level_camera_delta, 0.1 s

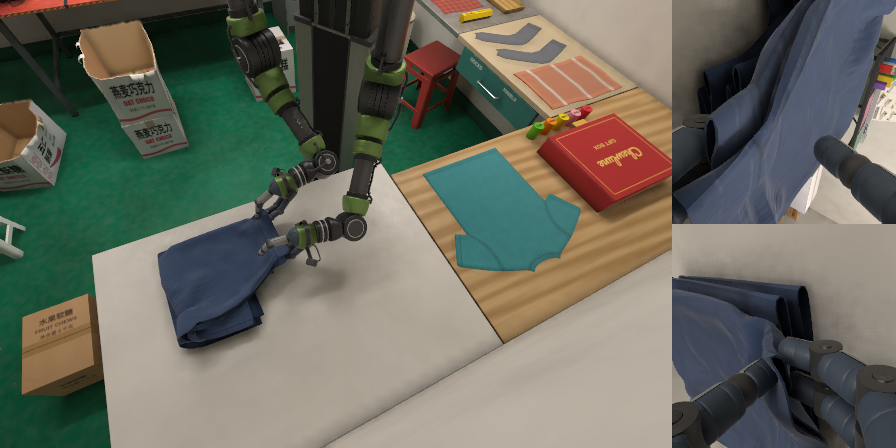R -178 804 486, -61 66 -43, 61 74 28, 0, tips 0 -10 146, 12 5 147, -12 6 147. L -144 794 356, -84 50 -23, -46 -87 -21, 35, tips 0 26 145, 12 -26 146, -12 -26 146. Base. Camera 865, 4 87 50, 100 -5 0

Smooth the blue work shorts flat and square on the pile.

R500500500t500532479i500475485m500473485 L501502501501500498493t500496501i500504501m500504501 B500500500
